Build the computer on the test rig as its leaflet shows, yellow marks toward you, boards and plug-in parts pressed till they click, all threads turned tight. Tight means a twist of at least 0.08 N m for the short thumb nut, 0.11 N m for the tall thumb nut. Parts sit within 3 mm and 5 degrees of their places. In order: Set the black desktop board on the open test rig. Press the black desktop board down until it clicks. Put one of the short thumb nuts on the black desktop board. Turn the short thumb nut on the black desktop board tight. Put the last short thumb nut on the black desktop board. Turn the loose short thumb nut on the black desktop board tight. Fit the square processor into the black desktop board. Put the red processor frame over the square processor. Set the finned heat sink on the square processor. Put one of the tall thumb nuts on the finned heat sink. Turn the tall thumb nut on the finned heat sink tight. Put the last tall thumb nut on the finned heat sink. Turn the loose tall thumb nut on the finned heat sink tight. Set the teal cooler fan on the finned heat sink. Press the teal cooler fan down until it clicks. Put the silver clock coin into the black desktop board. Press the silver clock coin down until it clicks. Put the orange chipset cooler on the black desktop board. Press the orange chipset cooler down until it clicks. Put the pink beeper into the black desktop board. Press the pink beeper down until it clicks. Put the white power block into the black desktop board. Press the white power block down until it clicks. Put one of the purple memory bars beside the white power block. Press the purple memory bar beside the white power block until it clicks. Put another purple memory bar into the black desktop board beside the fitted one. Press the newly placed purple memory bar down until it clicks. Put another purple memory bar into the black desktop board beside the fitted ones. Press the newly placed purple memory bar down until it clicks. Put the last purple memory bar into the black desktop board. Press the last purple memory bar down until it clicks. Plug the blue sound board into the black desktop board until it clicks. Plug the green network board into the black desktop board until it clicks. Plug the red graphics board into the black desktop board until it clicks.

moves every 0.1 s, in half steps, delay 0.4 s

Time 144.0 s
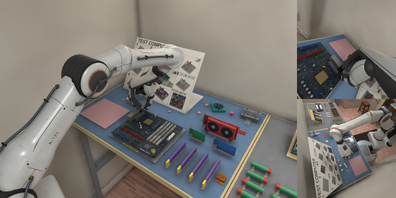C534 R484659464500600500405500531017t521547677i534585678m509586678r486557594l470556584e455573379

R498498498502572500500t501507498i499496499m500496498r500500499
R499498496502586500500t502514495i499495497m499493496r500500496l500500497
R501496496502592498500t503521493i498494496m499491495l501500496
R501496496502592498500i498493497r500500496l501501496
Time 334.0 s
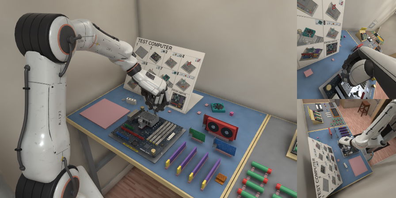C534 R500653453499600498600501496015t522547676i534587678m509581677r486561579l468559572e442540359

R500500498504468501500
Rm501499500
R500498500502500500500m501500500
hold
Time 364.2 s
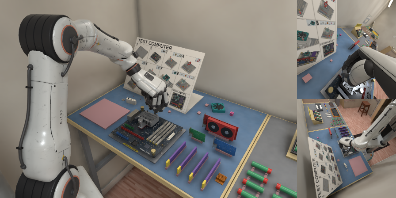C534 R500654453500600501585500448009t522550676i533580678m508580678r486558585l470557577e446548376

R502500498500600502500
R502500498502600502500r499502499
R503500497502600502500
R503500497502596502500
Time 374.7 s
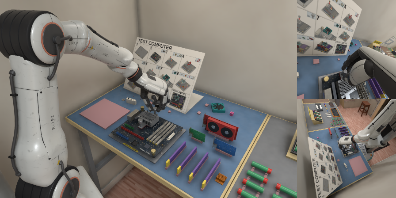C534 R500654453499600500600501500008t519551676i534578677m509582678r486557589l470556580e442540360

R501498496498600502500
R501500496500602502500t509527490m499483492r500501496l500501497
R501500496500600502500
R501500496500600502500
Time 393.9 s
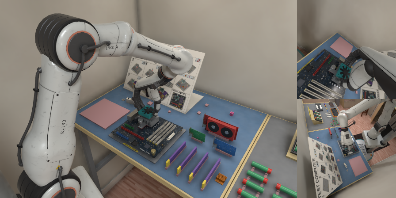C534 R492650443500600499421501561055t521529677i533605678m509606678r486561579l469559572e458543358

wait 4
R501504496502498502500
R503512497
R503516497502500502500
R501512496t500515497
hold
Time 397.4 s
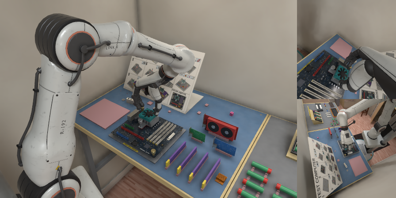C534 R492647442498600500421499561065t521523676i534610678m509610678r486557594l470555584e458543357

R498498498500500498500t500509500i500494500m500495500
Rt500502500i500495500m500495500
Rt500503500m500497500
Rt500502499i500497499m500497499
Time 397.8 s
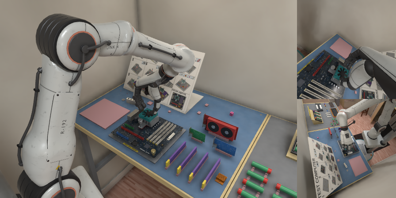C534 R492647443499600499421499561039t521536677i534596678m509596678r486557594l469555584e458543357

R498506498t501514497i499492498m500494498r500501497l501501497
R498516498t500501500i500499500m500499500r499500500l501500500
R500520498t500507498i500497499m500496499r500500498l500500499
R500518498t499495502i501504501m500503501r500500502l500500502
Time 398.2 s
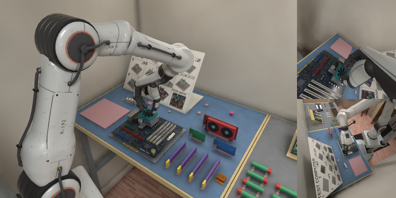C534 R492647443499600499421500561029t522540676i534591678m509591678r486557594l469555584e457543357

R498518498t499496501r500500501l500500501
R498524498t499495502i500504501
R500530498t499494501i500505501
R500534498t499493502i500506502m500502501
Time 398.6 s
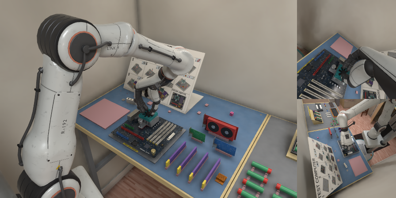C534 R492650443499600500421500561020t522546675i534587677m509588677r486557593l470556583e458543358

R500536498t499492502
Rt499492503i500507503m500503502
Rt499491503
Rt499490503i501509503m500504502
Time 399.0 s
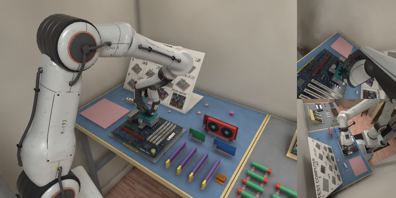C534 R492650443500600500421500561021t522546675i533587677m509589677r486557594l470556584e458543358

hold
R500532498t498483502i501515502m500509501
R501520496t498479502i501519501m500512501
R501506496t498477502i501521502m500513502
R501492496t499479501i501517501m500509501
R498480498t501500499i501507500
R498476500t501510499i500493499m501500500
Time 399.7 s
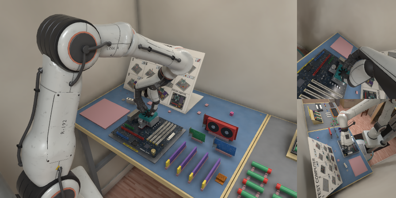C534 R492650443500600499421500561030t521542676i533592678m509595678r486557594l470556584e458543358

R500482498t501511499i500490499m500495499
R500492498i499492500m500494500
Rm500496500
Rt500501500m500498500
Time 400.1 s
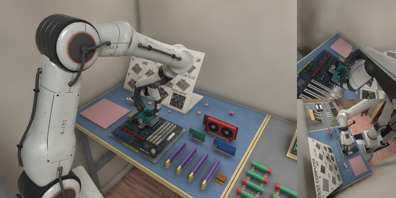C534 R492647443499600500421500561054t521529677i534605678m509603679r486557594l470556584e457543357

hold
hold
hold
Rt500495502i500507502m499495497
Rt499480503i496524503m498476480
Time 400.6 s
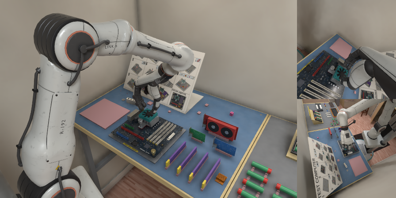C534 R492646443499600499421500561041t521535676i533598678m509597678r486557594l470556584e457542357

Rt500463501i493538501m499466455
Rt501461498i493536497m501475441
Rt501470496i492525495m502491454
Rm501498479
Rm500499492
Rm500500496
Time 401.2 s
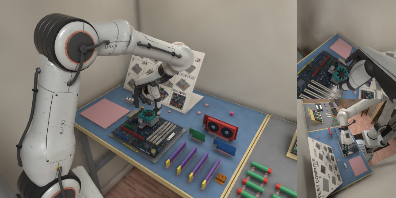C534 R492646443499600499421500561078t521500679i527636680m508562630r486557594l470556584e457542357

hold
hold
hold
R498480498t500507501i500491501
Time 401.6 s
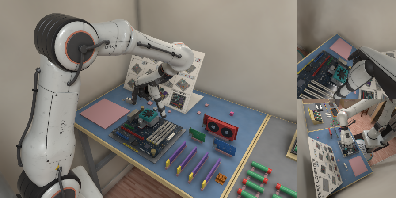C534 R492646443499600499421500561098t522485675i522648676m509561607r486557594l470556584e457542357

R497466503500502500500t500513501i500486501
R486470526500510500500t499515501i499485501
R472488551500518500500t499512500i499487500
R463508568500526500500t500512500i500487500
R459522573502534500500t500512500i500488500
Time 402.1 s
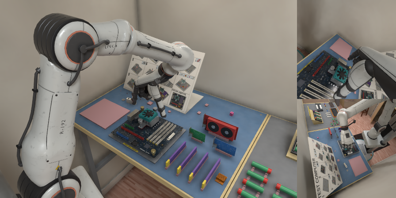C534 R492645443499600499421500561095t522487676i522645677m509562606r486557594l470556584e457542356

R460528571502536500500t500512500i500487498
R463528566504536499500t500511500i500487491
R466526560504536499500t500509497i501488484
R466524560504536499500t500509492i502489482
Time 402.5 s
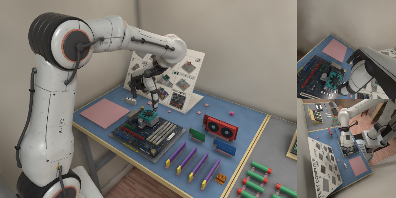C534 R485643455499600498432501573064t521507677i521623678m509562606r486557594l470556584e454542359

R466524560504536499500t500510484i502490489
R466528562504536499500t501507485i502490495
R465528566505536497500i501492499
R463528568505534497500t502506493
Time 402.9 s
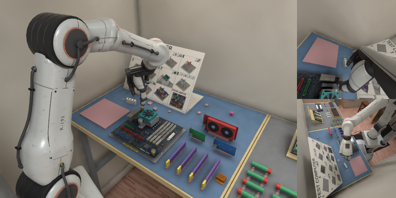C534 R478649469498600498454501589041t522521675i522604664m509562606r486557594l470556584e451543362

R463528566504530499500t502511496
R466526562504524499500
R476518546502516498500t499497501i500498499
R481510529502510498500t500498498i501496498m500500497r500500497l501500498
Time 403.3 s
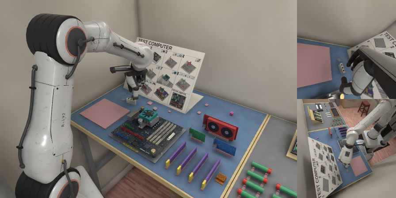C534 R470655484499600498479501598026t523530658i524593657m509562605r486557594l470556584e448545369

R493504513t500503499i500499500m500501500r500500501l501500500
Rt501504498i500499500m500500501r500500501
R500498498t500505499i500498499m500500498r500501498l500500499
Rt500501500i500501500m500500501r500501500l500500501
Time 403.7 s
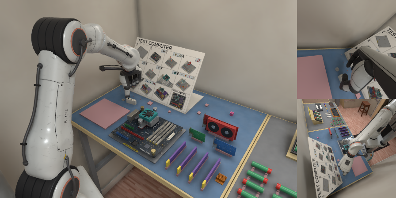C534 R463661496499600498495502600019t524536656i524591656m509562605r486557594l470556584e446548376

Rt500502501r500500501l500500501
hold
hold
hold
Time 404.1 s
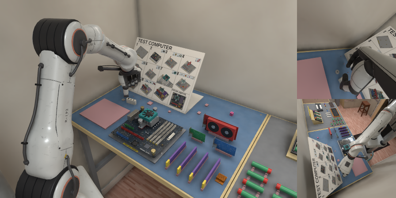C534 R463661497499600499496501600014t524540654i525590656m509562604r486557593l470556584e446548376

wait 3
R490512498
R482528498
R478542497
R480542498
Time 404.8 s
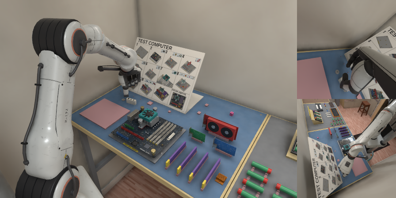C534 R463661497499600500496500600013t524542655i525591656m509562605r486557594l470555585e446548376

R486536497
R495526497
R499512496
R500502498
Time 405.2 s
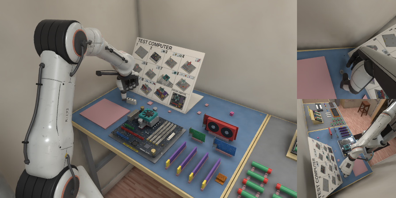C534 R459670497499600499496501600013t524542655i525591656m509562605r486557594l470555585e445550379

hold
hold
Rt500503500i500498501
Rt500505500i500496501
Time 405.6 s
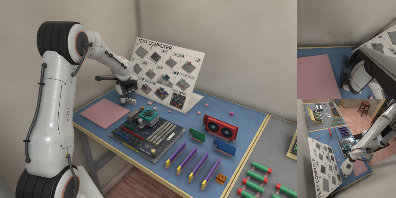C534 R458673497499600500496500600013t524542655i525591656m509562605r486557594l470555585e446551380

hold
Rt500503500i500495500
Rt500502500i500495500
Rt500502500i501495500
Rt500503500i501495500
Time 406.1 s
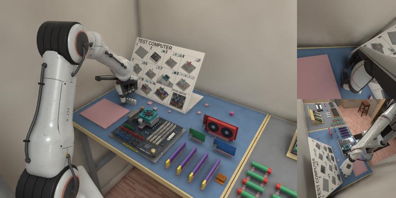C534 R458673497499600500496500600007t524546655i525588657m509562605r486557594l470555585e446551380

Rt500504500i501495500
Rt500499499i499500500
Rt500502498i500498499m500500499r500500498l500500499
Rt501504497i501496497m500499495r500500496l501500496
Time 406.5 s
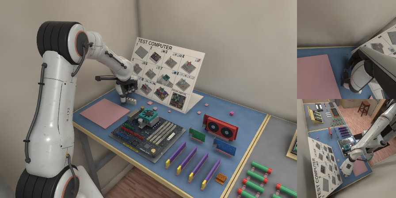C534 R458673497499600500496500600002t524548655i526583656m509562605r486557594l470555585e446551380

Rt501505498r500500496
Rt501506498i501495498m500500495r500500496l501501496
Rm500500495r500500496l501501496
Rt500505498i500496499r500500496
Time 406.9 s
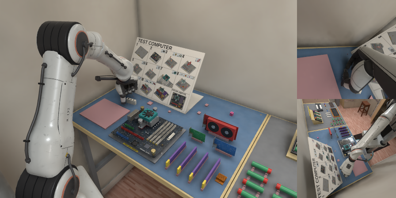C534 R458673497499600500496500600002t524548655i526582656m509562604r486557592l470556583e446551380

Ri500495498m500500496r500501496l500501497
Rt500504499i500497499m500500496r500501496l500501497
Rt501504498m500500496r499501496l500501497
Ri501496499m500501497r499501497
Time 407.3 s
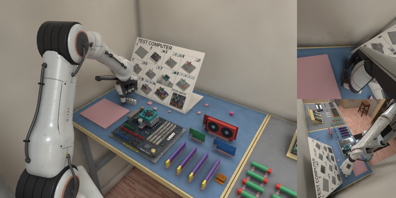C534 R458673497499600500496500600002t524548655i526582656m509561597r486557587l470557578e446551380

R500498498t501505498m500502498r499502498l500501498
R500492498i501496498m500502498r500502498l500501498
R498486498t500506498i500495498m500501498r500502498
R498484498t500505498i500496498m500501498r500502498l500501499
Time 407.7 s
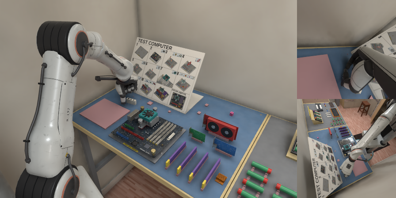C534 R458673497499600500496500600002t524548655i526582656m509562592r486558582l470558574e446551380

R500484498t500503499i500497499m500500501r500501500
Ri500498499m500499503r500499502l501499502
Rm500499504r500499504l501498504
Rm500499504r500499504
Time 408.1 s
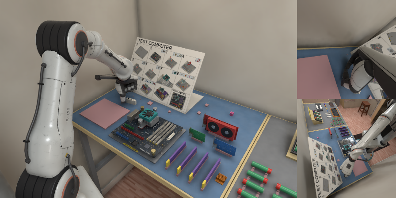C534 R458672496499600500496500600003t524548655i526582657m509564590r486560580l469559572e445550380

hold
R498496498
R498488498
R501478496
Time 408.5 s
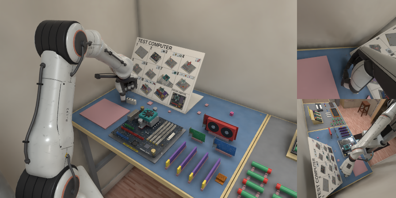C534 R458671497499600500496500600003t524548655i525582657m509563594r486560584l469558576e445550379

R502460492500498498500t500502499m500500501r500500501l501500501
R504442482
R509432457500494500500i500497498
R515436430500492500500i501497498
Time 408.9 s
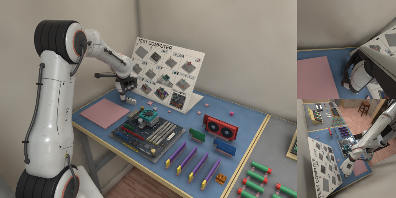C534 R458668496499600500496500600002t524549655i525582657m509562595r486559585l469558576e445549378

R520458406500490502500t501503499i501496498r499500499
R523482394498488502500m500501498r499500498l500500499
R524496391498488502500t501504498m500501497r500501497l500501498
R524500389498486502500t500505498i500495498m500501496r500501496l500501497
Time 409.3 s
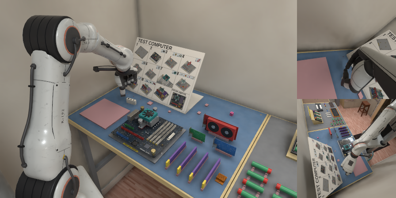C534 R460656488500600501492499600002t524548655i526582656m509562595r486559586l470558577e444543367

R525502387496486499500i501495498m500501497l500501497
R526502389496486499500m500501497r500501497
R526502391496486501500
R526502389496486501500
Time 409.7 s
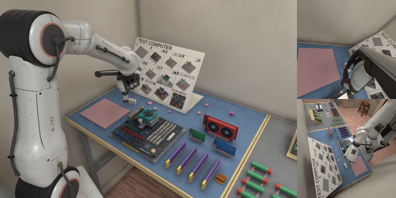C534 R465653465499600501483499599003t525548655i526582656m509563592r486560583l469558575e442538350

R524500391496488501500t501506497i501494497l501501499
R524502389496488501500
R526506389496488501500
R525514393496490501500
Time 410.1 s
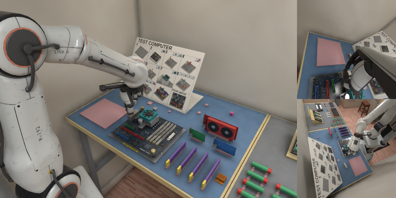C534 R471653442500600502473498596003t524548655i526582657m509564590r486561580l469559573e437536337

R519534412496492501500
R514550436494492501500
R510550465
R505540487496498499500
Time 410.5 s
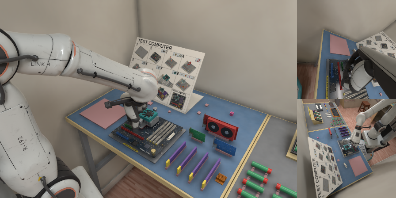C534 R477654419499600502466498594003t524548655i526582657m509564590r486561580l469560572e430536328

R500522498
Rt501506498i501495498m500500499
Rt500505498i500495498
Rt500503499i500497499m500499501r499500501l500499501
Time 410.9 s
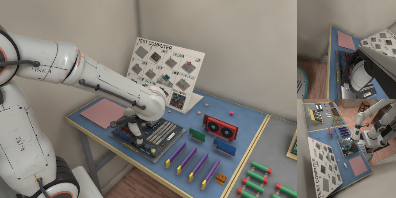C534 R479664410499600501463499593003t524548655i526582657m509564590r486561580l469560572e433536332

Rm500499504r500499503l501498503
Rm500499505r500499504l501498504
Rm500499504r500499503
Rm500499503r500499502
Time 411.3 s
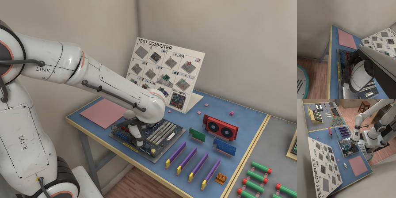C534 R479665410500600500462500593003t524548655i526582657m509564589r486561580l469560572e434536332

hold
R500500498
R500506498500500502500
R500514498
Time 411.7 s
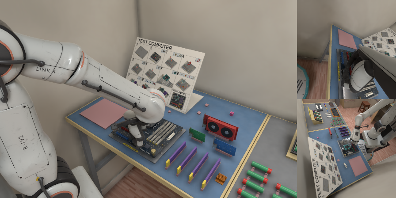C534 R479665410500600500462500593002t524548655i526582657m509562595r486559584l469558576e434536332

R502512498
R500502498498500500500
Rr500500501l501500501
R500500498t501504499i501496498r499500500
Rt500502499i500497498
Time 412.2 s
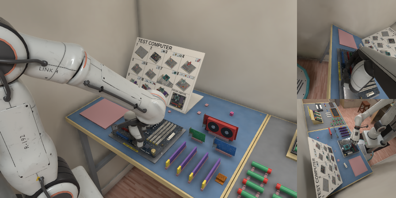C534 R479667410499600500462500593002t524548655i526582657m509562595r486559585l469557576e436536333

Rt500501500i500499500r500500499l500500499
Rt500499500i500501500r501500500
Rt500498500
Rt500497500i500502500
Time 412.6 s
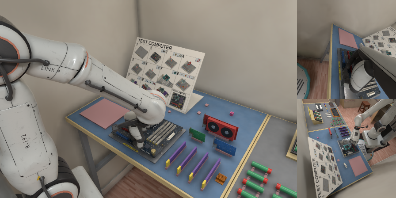C534 R479667410499600499462501593002t524549655i526582657m509562595r486559585l470557577e436536333

Rt500497500i499503500
Rt500496500i499505500
Rt500498500i499505501
Ri499505501
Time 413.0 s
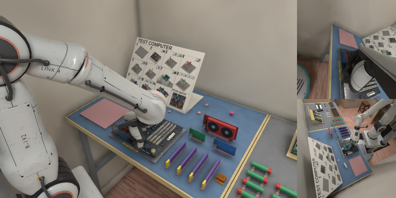C534 R479667410499600499462501593004t524547655i526583657m509562595r486559585l469557576e436536333

Ri500502500
hold
hold
R500498500m500500504r499499503l500499502
